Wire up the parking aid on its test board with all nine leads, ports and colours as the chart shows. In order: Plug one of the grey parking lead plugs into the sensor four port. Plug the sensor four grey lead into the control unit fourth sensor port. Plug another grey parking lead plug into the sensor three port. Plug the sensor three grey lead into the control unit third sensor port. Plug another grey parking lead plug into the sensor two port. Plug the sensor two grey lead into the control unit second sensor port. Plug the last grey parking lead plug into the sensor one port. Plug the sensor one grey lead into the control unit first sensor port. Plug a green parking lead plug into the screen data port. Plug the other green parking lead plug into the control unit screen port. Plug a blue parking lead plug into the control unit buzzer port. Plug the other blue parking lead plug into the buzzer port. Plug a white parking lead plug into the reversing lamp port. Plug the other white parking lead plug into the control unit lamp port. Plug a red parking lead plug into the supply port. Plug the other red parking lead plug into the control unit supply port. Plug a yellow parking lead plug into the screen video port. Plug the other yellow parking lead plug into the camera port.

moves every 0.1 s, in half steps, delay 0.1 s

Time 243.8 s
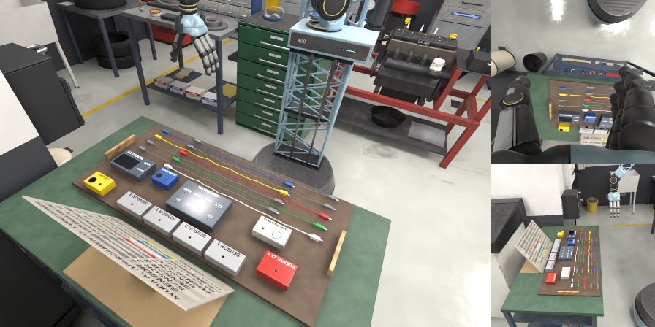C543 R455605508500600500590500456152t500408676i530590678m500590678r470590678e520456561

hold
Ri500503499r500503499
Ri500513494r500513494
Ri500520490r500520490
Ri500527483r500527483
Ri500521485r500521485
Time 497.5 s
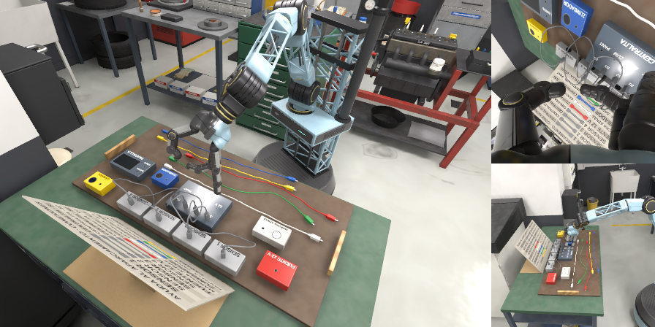C543 R461628389436572475576563486023t500475657i530623659m500522660r470625657e544565514

R435502533551474521500
R435504535553474522500
R433508537553474520500
R430512538554474518500i500504496
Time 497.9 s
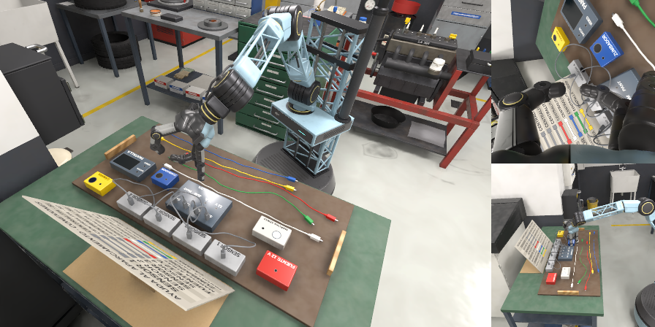C543 R447628396429569488565571527023t500475657i530622659m500522660r470625657e539569511

R428520538554476516500
R426530540554476514500
R426540542552478513500
R433550537539484509500
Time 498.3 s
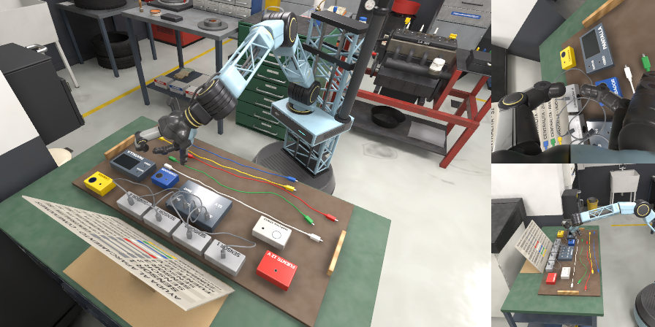C543 R432633405423564500550559563023t500475657i530622659m500522660r470625657e533574508

R448556529525490507500
R471550517511496504500
R491540506
R502528498500500500500
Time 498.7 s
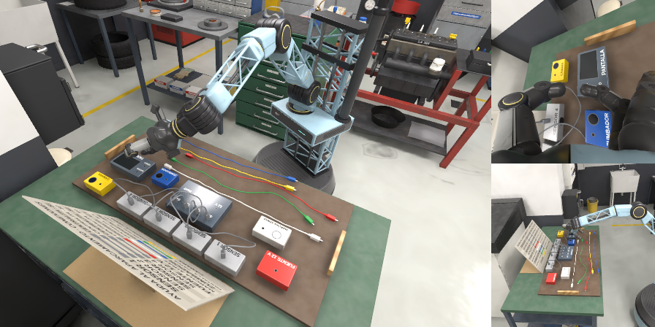C543 R422644410420560505543550576023t500475657i530622659m500522660r470624657e530578507

R502518502e492504501
R501510514
R503504529
R506498536
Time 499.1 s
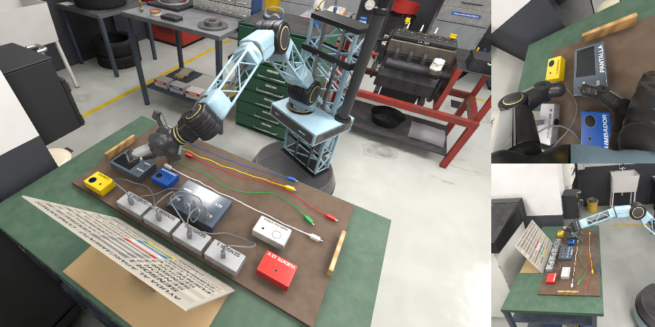C543 R423647412420560505543550576023t500475657i530622659m500522660r470624657e530576509

R504500535
R504500535r500502498
R505496531
R503478517r500500499
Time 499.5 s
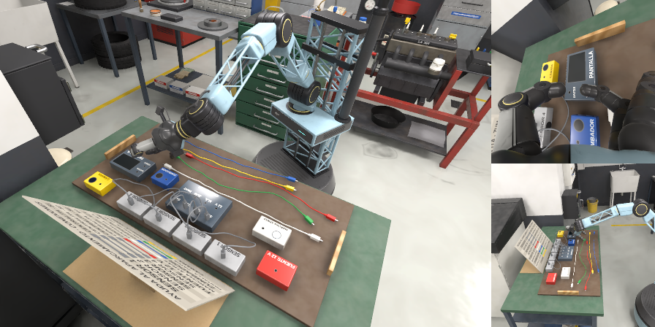C543 R424647419420560505543550575023t500475657i530622659m500522660r470625657e532571514

R503458505502502498500
R518454515512510488500
R536462535522518478500r500501500
R549478547534524469500r500500501
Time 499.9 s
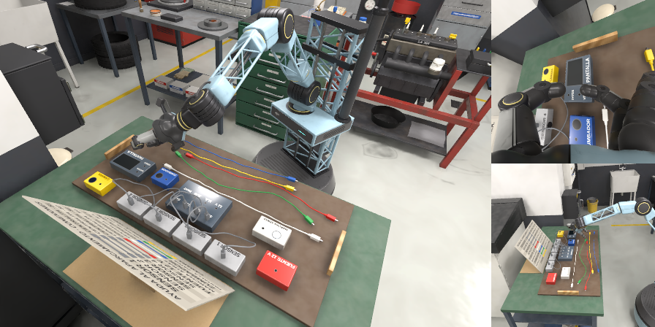C543 R426640423424564512548543576023t500475657i530622659m500522660r470624656e533571514

R556492553541530463500r500500501
R560518553547534462500
R559540555547534464500
R549568547537526472500r500501499
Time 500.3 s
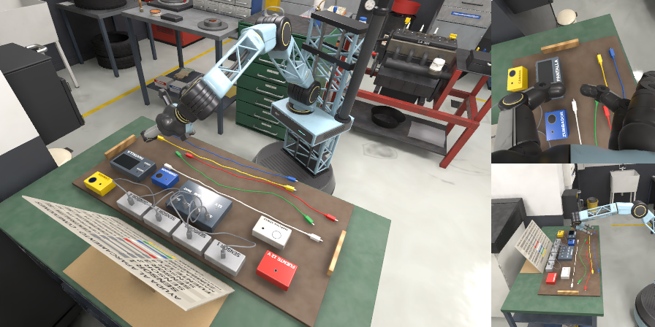C543 R438640434446572544569508572023t500475657i530622659m500522660r470624658e529580504

R536584535525518482500
R522578524516512491500
R512562512509506495500
R505536507
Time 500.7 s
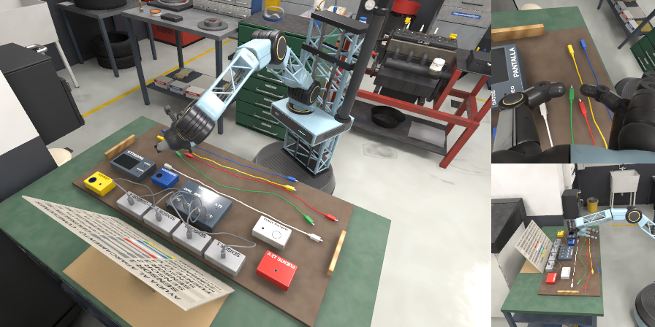C543 R445655441460569560576488564023t500475657i530622659m500522660r470623658e526587500

hold
hold
hold
R502500500498492498500
